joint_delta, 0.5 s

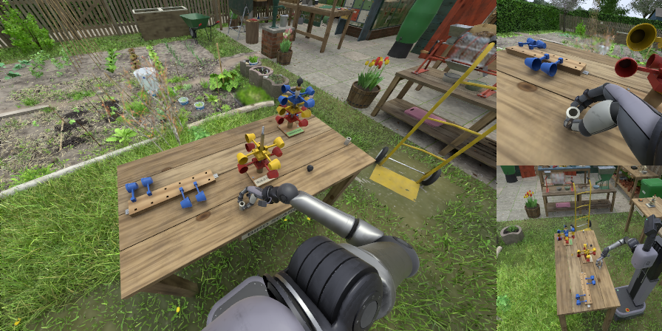R joints 146 127 12 124 -110 -37 28, 388 -194 37, 6 64 -76, 100 -9 0, 19, tips 13 22 105, 20 54 105, 6 55 106, -8 34 55. Torso joints 758. Base. Head -33 50. Camera 114 -44 646, 54 -35 -77, -54 -84 0

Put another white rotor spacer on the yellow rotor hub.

R500499501500500499501483t501515495i499493498m499494497r500500497 B500500500 E501500
